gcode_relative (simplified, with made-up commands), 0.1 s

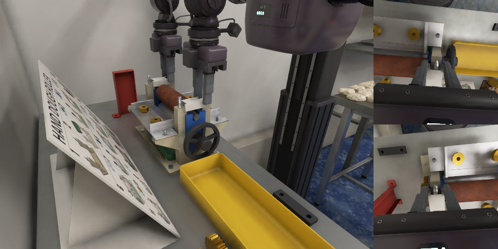R 410 -124 183, 0 0 -100, 0 100 0, 31. L 410 76 184, 0 0 -100, 0 100 0, 31. Base. Camera 696 526 391, -42 -78 -47, -88 48 -1

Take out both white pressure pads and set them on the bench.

T1 G91 G1 X0.0 Y-0.3 Z11.3 A0.0 B0.0 C0.0 S20.7
T2 G91 G1 X0.1 Y0.6 Z10.3 A0.0 B0.0 C0.0 S20.7
